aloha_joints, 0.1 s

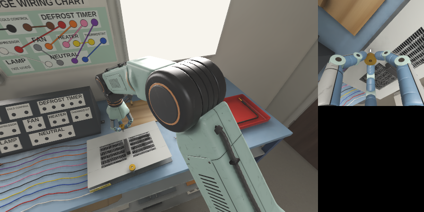R joints -23 31 79 -4 61 -169, 511 224 100, 1 1 -100, -97 -25 -1, 20, tips 0 -18 146, 15 9 146, -17 9 146. Torso joints 210. Base. Camera 54 185 633, 69 -22 -69, -30 -95 0
[-0.408, 0.533, 1.380, -0.078, 1.058, -2.954, 0.14, 0.000, -0.018, 0.146, 0.015, 0.009, 0.146, -0.017, 0.009, 0.146, 0.210, 0.000, 0.000, 0.000]

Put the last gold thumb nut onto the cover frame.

[-0.408, 0.539, 1.388, -0.078, 1.044, -2.953, 0.03, 0.000, -0.012, 0.143, 0.008, 0.004, 0.142, -0.010, 0.005, 0.143, 0.210, 0.000, 0.000, 0.000]
